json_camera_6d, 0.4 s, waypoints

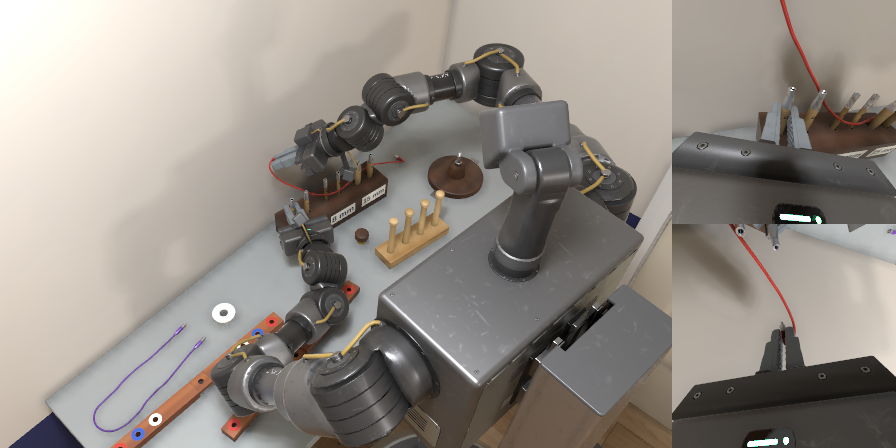R -121 -132 1429, -81 26 53, -17 76 -63, 6. L -99 -32 1525, -36 -60 72, 93 -28 23, 11. Base. Camera 1246, 1 -64 -77
{"right": {"position": [-0.121, -0.132, 1.429], "rotation": [0.562, 0.601, 0.568, -0.169, 0.756, -0.632], "gripper": 0.006}, "left": {"position": [-0.099, -0.032, 1.525], "rotation": [-0.063, -0.752, -0.656, 0.931, -0.281, 0.233], "gripper": 0.011}, "base": [0.000, 0.000, 0.000]}

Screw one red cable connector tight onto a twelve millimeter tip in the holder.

{"right": {"position": [-0.094, -0.096, 1.460], "rotation": [0.554, 0.430, 0.713, 0.224, 0.748, -0.625], "gripper": 0.000}, "left": {"position": [-0.099, -0.032, 1.525], "rotation": [-0.062, -0.753, -0.655, 0.930, -0.281, 0.235], "gripper": 0.008}, "base": [0.000, 0.000, 0.000]}
